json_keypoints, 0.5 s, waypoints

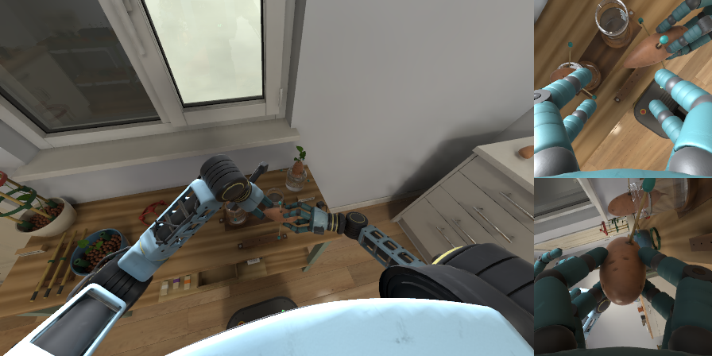R 383 -168 193, 46 88 -11, -26 2 -96, 27, tips 19 -21 130, 19 22 130, -19 21 130, -19 -19 130. L 403 -63 304, 26 -29 -92, -83 -55 -6, 60, tips 19 38 131, 19 -38 131, -19 -37 131, -19 38 131. Base. Camera 126 -21 766, 60 -17 -78, -27 -96 0
{"right": {"points": [327.9, -273.7, 205.6, 389.5, -168.5, 215.2, 377.2, -167.6, 170.1], "thumb": [18.6, -21.2, 130.1], "index": [18.6, 21.8, 130.1], "middle": [-18.6, 20.8, 130.0], "ring": [-18.6, -18.9, 130.1]}, "left": {"points": [372.0, -28.7, 414.7, 369.8, -85.6, 301.7, 436.4, -41.2, 306.5], "thumb": [18.5, 38.5, 130.9], "index": [18.6, -37.9, 131.1], "middle": [-18.6, -37.4, 131.1], "ring": [-18.6, 37.5, 131.1]}, "base": [0.0, 0.0, 0.000]}

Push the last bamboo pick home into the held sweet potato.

{"right": {"points": [412.3, -289.6, 335.7, 458.3, -205.9, 261.4, 440.6, -220.9, 240.2], "thumb": [17.2, 1.3, 120.6], "index": [23.6, -14.8, 109.5], "middle": [-13.6, -14.8, 109.4], "ring": [-13.6, 13.6, 111.6]}, "left": {"points": [376.8, 90.2, 387.7, 389.5, 56.3, 266.5, 451.1, 103.8, 286.2], "thumb": [18.5, 39.1, 131.1], "index": [18.6, -37.8, 130.9], "middle": [-18.6, -37.9, 130.9], "ring": [-18.6, 38.3, 131.1]}}
